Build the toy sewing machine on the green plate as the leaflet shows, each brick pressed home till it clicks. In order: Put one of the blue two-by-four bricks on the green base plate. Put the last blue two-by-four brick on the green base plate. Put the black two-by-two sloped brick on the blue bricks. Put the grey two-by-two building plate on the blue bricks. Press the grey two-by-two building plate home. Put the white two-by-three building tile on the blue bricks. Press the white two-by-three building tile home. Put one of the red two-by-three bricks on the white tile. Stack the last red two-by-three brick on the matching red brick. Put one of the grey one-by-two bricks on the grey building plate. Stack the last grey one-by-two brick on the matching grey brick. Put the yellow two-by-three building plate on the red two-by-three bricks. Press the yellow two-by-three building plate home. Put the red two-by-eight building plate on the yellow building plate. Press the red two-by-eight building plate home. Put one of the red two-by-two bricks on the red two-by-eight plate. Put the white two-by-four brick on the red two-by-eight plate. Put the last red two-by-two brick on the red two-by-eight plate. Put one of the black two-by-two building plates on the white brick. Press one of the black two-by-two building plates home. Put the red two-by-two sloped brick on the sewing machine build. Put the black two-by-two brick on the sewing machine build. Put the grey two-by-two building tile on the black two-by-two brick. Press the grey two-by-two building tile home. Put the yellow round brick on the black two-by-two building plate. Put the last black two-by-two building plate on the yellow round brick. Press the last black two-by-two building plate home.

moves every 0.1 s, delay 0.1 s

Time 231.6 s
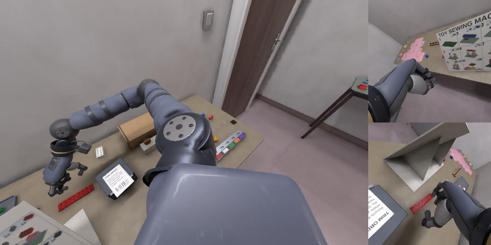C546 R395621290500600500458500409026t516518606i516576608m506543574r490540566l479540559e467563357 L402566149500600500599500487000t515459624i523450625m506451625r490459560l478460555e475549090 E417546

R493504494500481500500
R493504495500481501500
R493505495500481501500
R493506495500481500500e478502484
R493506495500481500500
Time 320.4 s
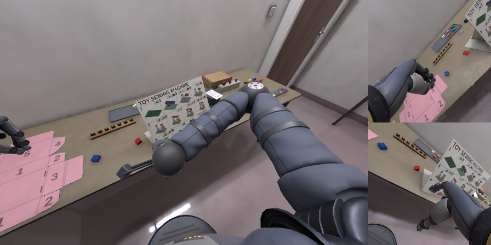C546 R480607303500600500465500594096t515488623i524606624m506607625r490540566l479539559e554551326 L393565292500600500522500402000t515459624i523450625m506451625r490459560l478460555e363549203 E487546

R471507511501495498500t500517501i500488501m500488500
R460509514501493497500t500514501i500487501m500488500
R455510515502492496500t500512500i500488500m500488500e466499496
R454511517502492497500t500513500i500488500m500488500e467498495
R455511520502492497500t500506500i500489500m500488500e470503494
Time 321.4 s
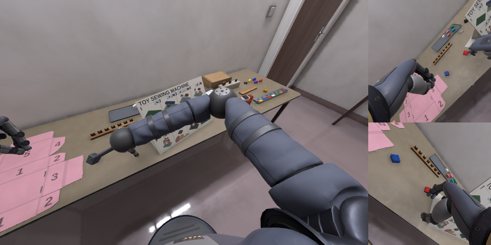C546 R443618325511599507442501582049t515515624i523579626m506580625r490540566l479539559e530553323 L394565292500600500522500402000t515459624i523450625m506451625r490459560l478460555e363549203 E487546

R486511547503491498500t500508499i500495499m500495499r500500499l500500499e499534495
R490513543503493498500t500498500i500501500m500500501r500500501l500500501e497528494
R492516535503494498500e494518494
R495516522503495499500r500500501e496516495
R498515510e499518495
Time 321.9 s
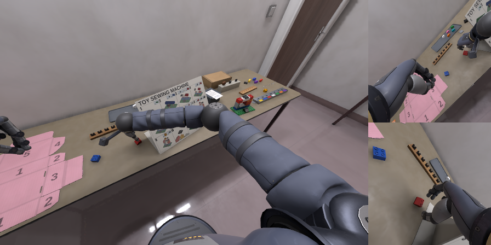C546 R437623347515598512432501573042t515519624i523576625m506577625r490540565l478539559e526566320 L393565292500600500522500402000t515459624i523450625m506451625r490459560l478460555e363549203 E487546

R500510503e500514496
hold
hold
hold
hold
hold
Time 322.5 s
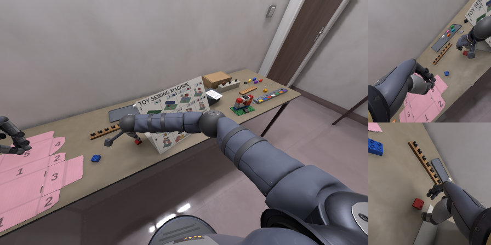C546 R436629351515598515429500571046t515516624i523578625m506578626r490540566l478539560e526571318 L394565292500600500522500402000t515459624i523450625m506451625r490459560l478460555e363549203 E487546

R500505503
R498511504
R498513504
R499512503
R499514502
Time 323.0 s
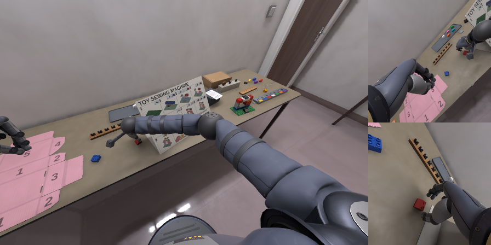C546 R435632352515598515429500571046t515516624i523578625m506578626r490540566l478539560e525573317 L393565292500600500522500402000t515459624i523450625m506451625r490459560l478460555e363549203 E487546

R499517501
R500516501
R500512500
hold
R500501500
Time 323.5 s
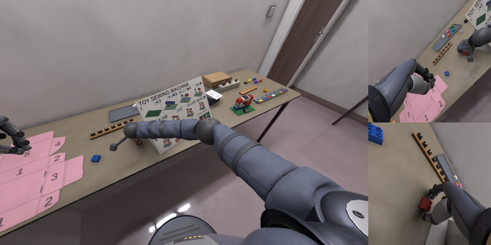C546 R435640353515598515429500571046t515516624i523578625m506578626r490540566l478539560e523577315 L394565292500600500522500402000t515459624i523450625m506451625r490459560l478460555e363549203 E487546

hold
Rt500505500i500495500m500494499
hold
Rt500505500i500496500m500495499
Rt500504500i500496500m500496500
Ri500496500m500496500
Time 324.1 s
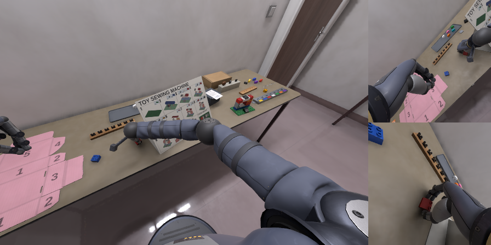C546 R435641353515598515429500571036t515521624i523573625m506572625r490540566l478539560e523577315 L393565292500600500522500402000t515459624i523450625m506451625r490459560l478460555e363549203 E487546

Rt499503500i500496500m500496500
Rt499503500i500496500m500496500
Rt500504500i500496500m500496500
Rt500499500i500496500m500501500
Rt501507499i500498500m500498499r500500499l501500499
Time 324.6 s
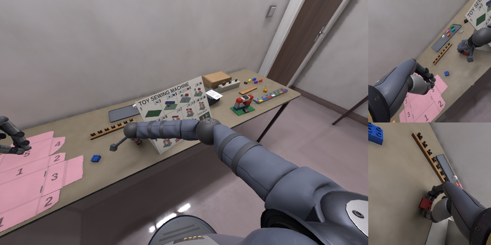C546 R435641353515598515429500571029t515523625i524567625m506567625r490540566l478539560e523577315 L393565292500600500522500402000t515459624i523450625m506451625r490459560l478460555e363549203 E487546

Rt501515497i499496499m500494498r500500497l501500497
Rt502522494i499493498m500491497
Rt502519494i499491497m500491497r500500497l501500497
Rt501520494i499489497m500489496r500500497
Rt501519495l500500498
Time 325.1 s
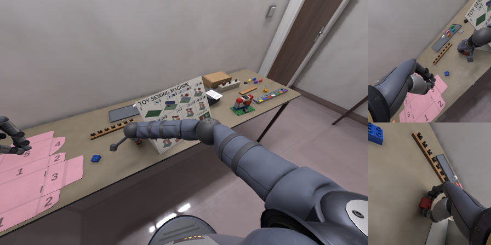C546 R435641353515598515429500571026t515526624i524567625m506568625r490540562l479539556e523577315 L393565292500600500522500402000t515459624i523450625m506451625r490459560l478460555e363549203 E487546

Rr500500497l500500498
hold
R501491499r500501497l500501498 L493501498
R501476498e504486507 L479504496
R502465490e507481510 L467506493
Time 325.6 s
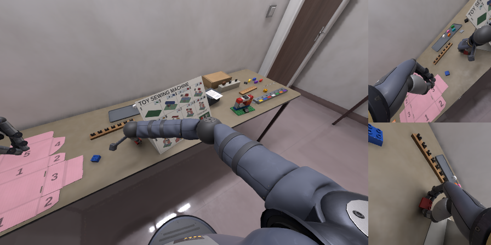C546 R435638353514598515429500571026t515525624i524567625m507567625r490541558l479540553e524577315 L391566291500600500522500402000t515459624i523450625m506451625r490459560l478460555e363550202 E487546

R504464475r500501498l500501498e510482510 L460507491
R507471461 L462506491
R510482453 L469505493
R512491449m499490497r499501499 L480503496
R513496448 L492501499
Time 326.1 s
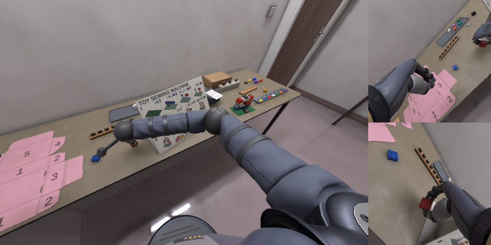C546 R438623338514598515429499571026t515525624i524567625m507567625r490542556l478541551e529570320 L373569288500600500522500402000t515459624i523450625m506451625r490459560l478460555e366558195 E487546

R517498449e503503500
R524498452e508502502
R532496459e514504503
R540496467e522503505
R547496478
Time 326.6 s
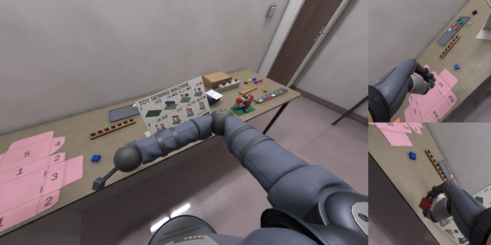C546 R451621310514598516429499571026t515525624i524567625m506567625r490542556l478541551e534572321 L371569288500600500522500402000t515459624i523450625m506451625r490459560l478460555e366559194 E487546

R552495489
R552495501
R550495513e554491505
R546495525e558486502
R539496535e557487497
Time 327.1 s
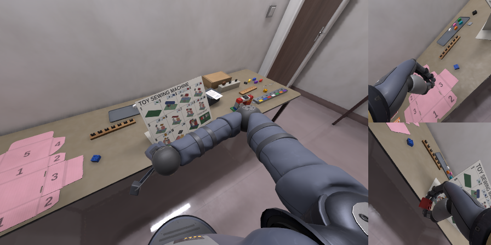C546 R475618308514598515429499571026t515525624i524567625m506567625r490542556l478541551e557571323 L371569288500600500522500402000t515459624i523450625m506451625r490459560l478460555e366559194 E487546

R532497542e551488493
R526498546e544486492
R522498548
R520498548
R517498544
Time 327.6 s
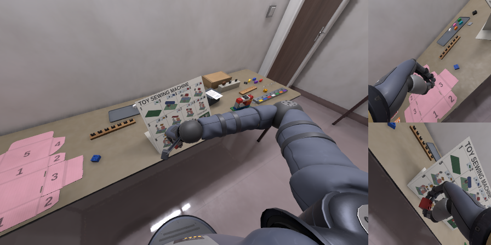C546 R493616333515598515429500571026t515525624i524567625m506567625r490542556l478541551e583563320 L371569288500600500522500402000t515459624i523450625m506451625r490459560l478460555e366558194 E487546

R514498536
R509499524
R504500510
hold
R500500499
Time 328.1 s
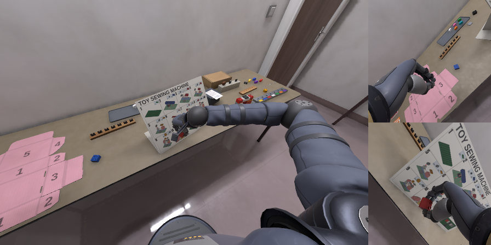C546 R499616347515598515429500571026t515525624i524567625m506567625r490542556l478541551e590561317 L371569288500600500522500402000t515459624i523450625m506451625r490459560l478460555e366558194 E487546

hold
R500500500 B501500498
B505500492
B511500482
B517500472
R501501502 B523499463
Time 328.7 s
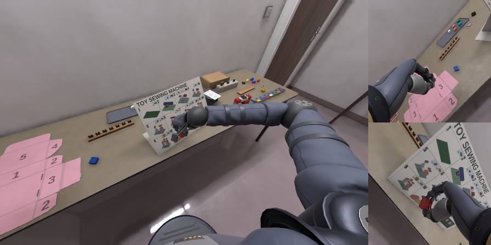C546 R499615347515598515429500571026t515525624i524567625m506567625r490542556l478541551e590561318 L371569288500600500522500402000t515459624i523450625m506451625r490459560l478460555e366559195 E487546

L501500503 B528499454
B532498447
R501501501 B536498441
L501500501 B540498436
B543497431
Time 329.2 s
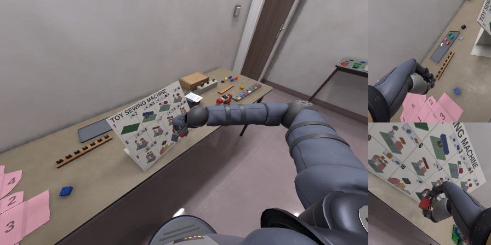C546 R499616347515598515429500571026t515525624i524567625m506567625r490542556l478541551e590561317 L371569288500600500522500402000t515459624i523450625m506451625r490459560l478460555e366558195 E487546

R501500501 B545497425
B547496423
B549496421
R501500500 B549496421
B548496422
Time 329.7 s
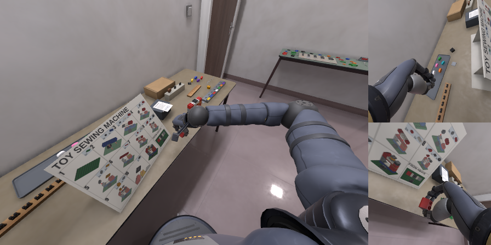C546 R499616347515598515429500571026t515525624i524567625m506567625r490542556l478541551e591561317 L372569288500600500522500402000t515459624i523450625m506451625r490459560l478460555e366558194 E487546

B547496423
B546496426
B544497431
B541497435
B537497440
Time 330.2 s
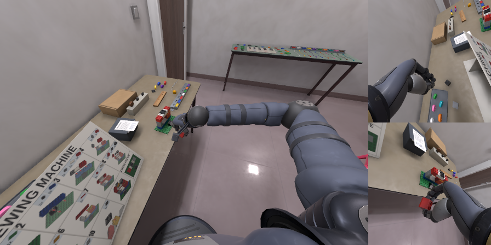C546 R499616347515598515429500571026t515525624i524567625m506567625r490542556l478541551e591561317 L371569288500600500522500402000t515459624i523450625m506451625r490459560l478460555e366558194 E487546

B533498446
B528498456
B523499463
R499499498 B518499471
B513499479
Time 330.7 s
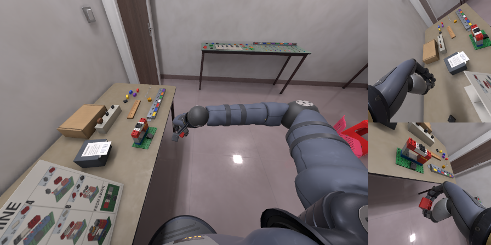C546 R499616347515598515429500571026t515525624i524567625m506567625r490542556l478541551e590561316 L371569288500600500522500402000t515459624i523450625m506451625r490459560l478460555e366558194 E487546

L499499497 B507499487
R499499499
hold
L500500498
hold
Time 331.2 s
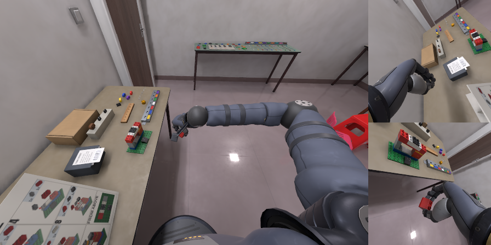C546 R499616347515598515429500571026t515525624i524567625m506567625r490542556l478541551e590561317 L371569288500600500522500402000t515459624i523450625m506451625r490459560l478460555e366558194 E487546

hold
hold
hold
hold
R483498499500495500500 B500500500
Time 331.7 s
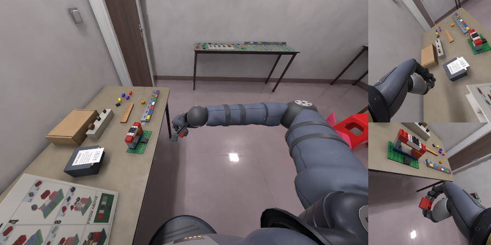C546 R499616347515598515429500571026t515525624i524567625m506567625r490542556l478541551e590561317 L371569288500600500522500402000t515459624i523450625m506451625r490459560l478460555e366559194 E487546

R465496498500491500500
R453495497500488500500
R448494497500486500500e460497513
R446493496500485500500e455493512
R446493496500485500500
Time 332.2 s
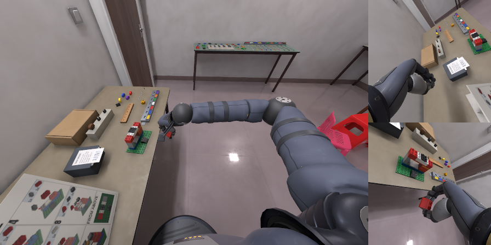C546 R480614346512598517418500558026t515525624i524567625m506567625r490542556l478541551e575561323 L371569288500600500522500402000t515459624i523450625m506451625r490459560l478460555e366559194 E487546

R446494497500485500500
R446493497500486501500
R446493496500486501500
R448494496501485501500e456497497
R451496497501486501500e456495495
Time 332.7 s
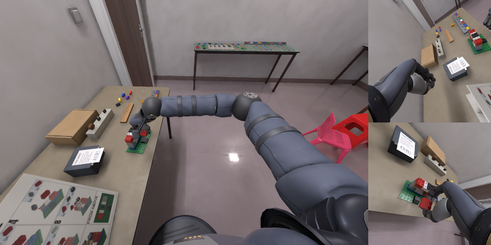C546 R450610344507598519406501533026t515525624i524567625m506567625r490542556l478541551e550559326 L371569288500600500522500402000t515459624i523450625m506451625r490459560l478460555e366558194 E487546

R457500498500488501500
R473508499500493500500
R489513500500497500500
R498510500
hold
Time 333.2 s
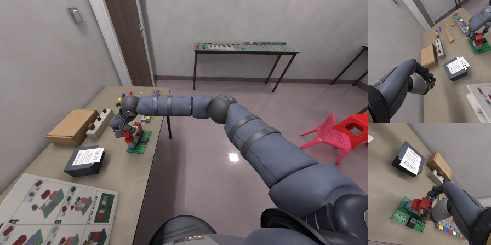C546 R431612343504598520401501515026t515525624i524567625m506567625r490542556l478541551e533560323 L371569288500600500522500402000t515459624i523450625m506451625r490459560l478460555e366559194 E487546

hold
hold
hold
hold
R500501499502500501500
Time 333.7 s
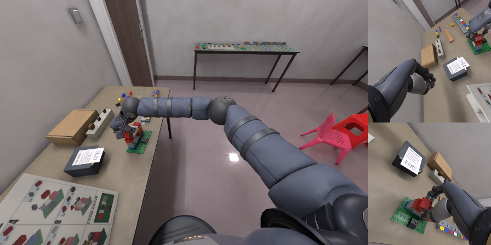C546 R431613344503598520401500515026t515525624i524567625m506567625r490542556l478541551e533560323 L371569288500600500522500402000t515459624i523450625m506451625r490459560l478460555e366559194 E487546

R499503498504500501500
R499505499
R500506500
R500506500
R500504500
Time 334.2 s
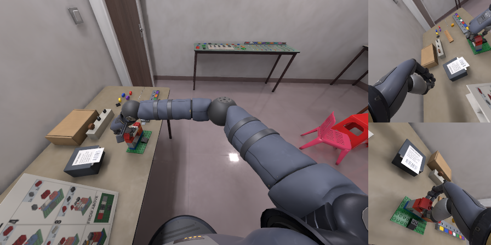C546 R431615343503597524401499515026t515525624i524567625m506567625r490542556l478541551e533561323 L371569288500600500522500402000t515459624i523450625m506451625r490459560l478460555e366559194 E487546

R500502500
hold
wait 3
R500504500t504531489i498485496m500485494r500501500
R500507500t505541482i497480493m499480491
R501509500t505542481m499480490
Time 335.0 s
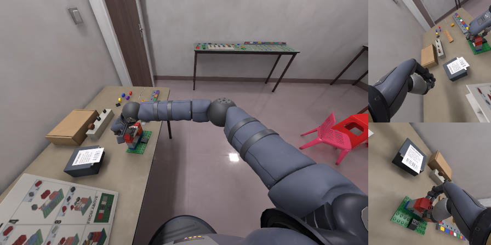C546 R430616343503597524401499515026t515525624i523566625m506567625r490542556l478541551e532562323 L371569288500600500522500402000t515459624i523450625m506451625r490459560l478460555e366559194 E487546

R501511500i498479492m499479490
R500512501t506542481
R500513501
hold
hold
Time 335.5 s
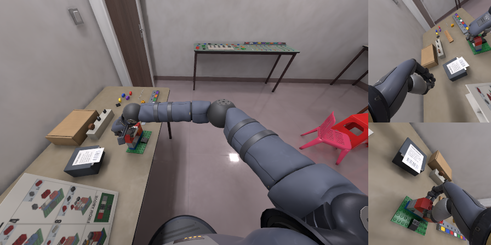C546 R430617344502597524401498515024t514526624i523565625m506566625r490543556l478541551e532563323 L371569288500600500522500402000t515459624i523450625m506451625r490459560l478460555e366559195 E487546

hold
R501513500 E508500
E529500
E560500
E593500
E620500
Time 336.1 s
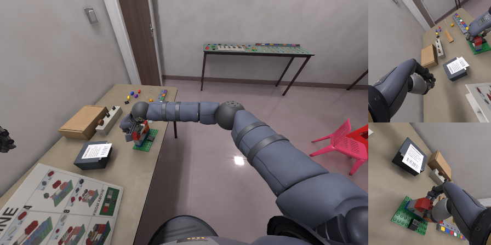C546 R443617350504597524403498526024t514526624i524565625m506566625r490543556l478541551e542563319 L378569301500600500511500401000t515459624i523450625m506451625r490459560l478460555e363559209 E493546

E636500
E638500
E626500
E602500
E568500
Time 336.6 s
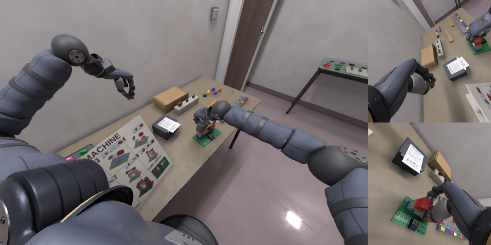C546 R525617361518597517437498577024t514526624i524565625m506566625r490543556l478541551e588563277 L444569358500600500451500413000t515459624i523450625m506451625r490459560l478460555e378559292 E528546

hold
hold
hold
hold
hold
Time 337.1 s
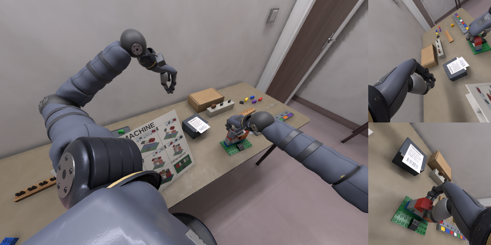C546 R564617347522597511462498593024t514526624i524565625m506566625r490543556l478541551e599563249 L486569369500600500428500431000t515459624i523450625m506451625r490459560l478460555e403559325 E546546

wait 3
Le496494497
hold
Le496491497
hold
Le496491497
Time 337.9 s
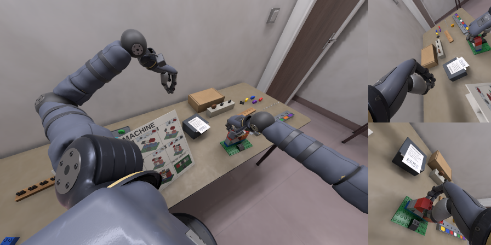C546 R565617347522597511463498593024t514526624i524565625m506566625r490543556l478541551e599563249 L486569369500600500427501431000t515459624i523450625m506451625r490459560l478460555e402556324 E546546

Le495490496
Le496489497
hold
Le497493498
Re499504500 Le497490496
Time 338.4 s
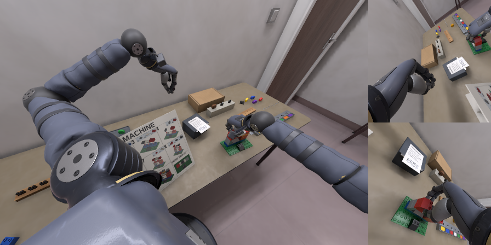C546 R565617347522597511463498593024t514526624i524565625m506566625r490543556l478541551e599563249 L486569369500600500427500431000t515459624i523450625m506451625r490459560l478460555e401551323 E546546

Re499505500 Le497489496
hold
Le499495497
hold
hold
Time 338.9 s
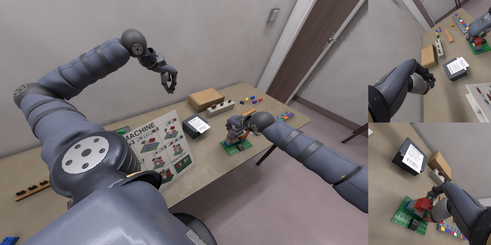C546 R565617347522597511463498593024t514526624i524565625m506566625r490543556l478541551e599563249 L486569369500600500427500431000t515459624i523450625m506451625r490459560l478460555e399547321 E546546

hold
R501506500
R500501500t504533487i498484495m500484494
R500500500t501512497i499494498m500494498
Rt500499500i500501500m499500500
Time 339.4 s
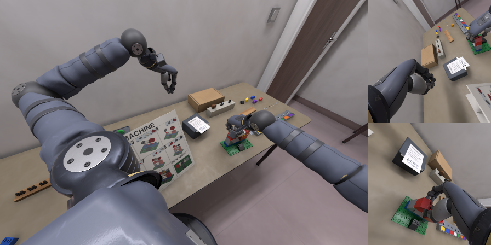C546 R564617346522597510463499593025t514525624i524566625m507566625r490543556l478541551e599563248 L486569368500600500427500431000t515459624i523450625m506451625r490459560l478460555e399546321 E546546

Rt500498500i500502500m499502500
Rt500497500i500503500m500503500
Rt500497500i500504500m500504500
Rt500495500i500506500m500507500r500498503l500500503
Rt501497500i500504500m500504500r500497504l500499503
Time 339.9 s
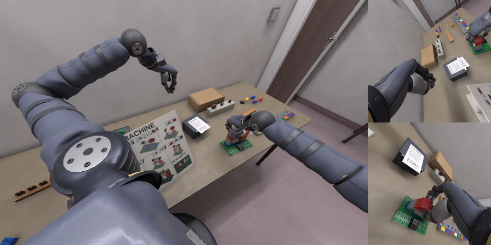C546 R564617346522597510462499593034t514521624i524571625m506571625r490543556l478541551e599563248 L486569369500600500427500431000t515459624i523450625m506451625r490459560l478460555e399546321 E546546

Rr500500505l501498506
Rt501500500r500500503
R501497499t500506500i500496500m501496500r500499506l501499505 L498502499t500497500m500501500
R502486497500501500500m501495500 L489511498500496500500t500504501i501495501m501494501r500500502l501500501
R504474492500503500500t500505500i500496500m500495500 L478522496500492500500t500516501i503483501m501481501r500500503l500500502
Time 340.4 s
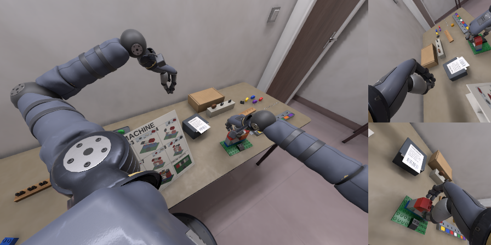C546 R564616346522597510462499593035t515522624i524571625m506572625r490540564l479539559e599563248 L485570368500600500428500431000t515459624i523450625m506450625r490459560l478460555e399546320 E546546

R510475477500507501500t500504500i500496500m500495500 L468529494500490500500t500524501i501478501m501476501r500500504l500500503
R518482462499510502500t500504500i500496500m500495500e527488472 L464533494500489500500t500520500i500478500m500479500r500500502
R523487456499512503500t500504500i500496500m500495500e529489466 L464535493500488500500i498487499r500500502l500500502
R524489455499513503500t500504500i500496500m500495500 L464536493500487500500
R523490455499513503500t500504500i500496500m500495500 L463536494500487500500l500501501e488499463
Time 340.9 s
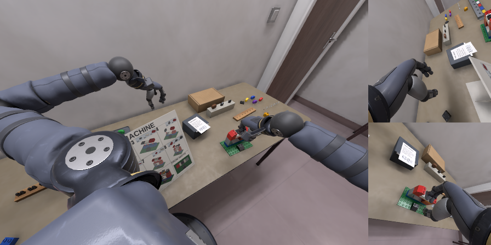C546 R573605329520598506478498598021t515528624i524565625m506564625r490540566l479539560e610556237 L467587366500600500444500417045t515483625i524423626m507423626r490459565l478460558e388545302 E546546

R522490455499512502500t500504500i500496500m500495500 L462536495500488500500r500501501e492501468
R522490455498512502500t500505500i500495500m500495500 L463536494500488500500e494501471
R523489455499513503500t500505500i500495500m500495500 L465537494500488500500e495500474
R523490455499513503500t500505500i500495500m500495500 L467539494500488501500l501500500e496505478
R523490455499512503500t500505500i500495500m500495500 L470540495500488501500e498509485
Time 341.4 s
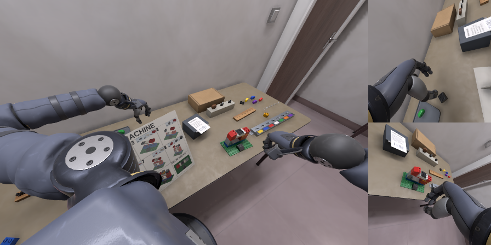C546 R585599304516599501502498600006t515535625i524558625m506556625r490540566l479539560e621554215 L447608363501600500464500407047t515484625i523422625m507422626r490460566l478461559e384545284 E546546

R523489455499512503500t500505500i500495500m500495500 L477539497500489500500e498513491
R523489455499513503500t500505500i500495500 L484537498500490500500
R523490455500513502500t500504499i500498499m500498499 L491530499500493501500
R523490455500513502500t501517493i498491496m499492495r500501498l500500498 L497520499
R523489455500513503500t503531484i496485493m498485491r500500497 L500510500500499500500
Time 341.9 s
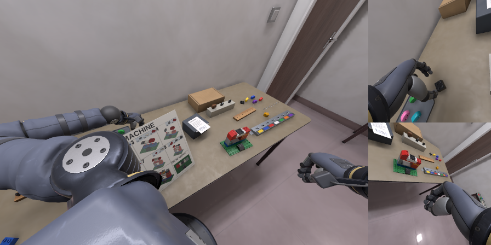C546 R597593279511599499526498597000t516541624i524552625m507551625r490540566l479539560e625551189 L438627361500600499481499402047t515484625i523422625m507422626r490460566l479461559e383551280 E546546

R523489455500512503500t502523489i497489496m499489494r500500497l501500497e493492449 L500503500
R523489455500512502500t501513495i498494498m499494497r500500497l501501497e489492448
R523489455500512502500t500503499i499498500m498499500r500500497e484494449
R523489456500512503500t499500500i499500500m498501501r500500497l500500498
R523489456501513503500t500500499r500500497l500500498
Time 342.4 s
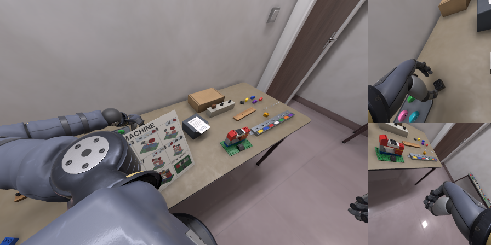C546 R609587254506600498548499588000t516544624i525551626m506549625r490540561l479540555e620548160 L438629361500600499481499402047t515484625i523422625m507422626r490460566l479461559e383552281 E546546

R523489455501513502500r500501498l500501498
R522490455501512502500r500502500l500501499
R522490456501512502500l500500501
R521490459501511502500
R517492466500509502500i500498499r500500501
